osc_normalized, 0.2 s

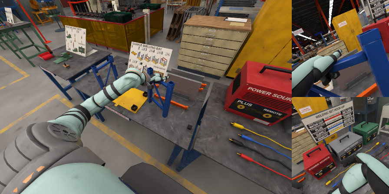R 382 -348 1264, 48 66 -57, 59 -73 -34, 81, tips 13 -10 103, 18 89 104, 3 90 105. L 535 222 990, 27 -40 -88, -95 2 -30, 0, tips 53 -80 67, 18 -33 58, 4 -37 44. Base. Head 32 43. Camera 110 44 1404, 55 38 -74, 52 -85 -5

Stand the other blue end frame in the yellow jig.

[0.000, 0.000, 0.000, 0.000, 0.000, 0.000, -1.00, 0.000, 0.000, 0.000, 0.000, 0.000, 0.000, 0.000, 0.000, 0.000, 0.008, 0.086, 0.010, -0.003, 0.000, 0.183, 1.00, 0.000, 0.000, 0.000, 0.000, 0.000, 0.000, 0.000, 0.000, 0.000, 0.000, 0.000, 0.000, 0.000, 0.000]
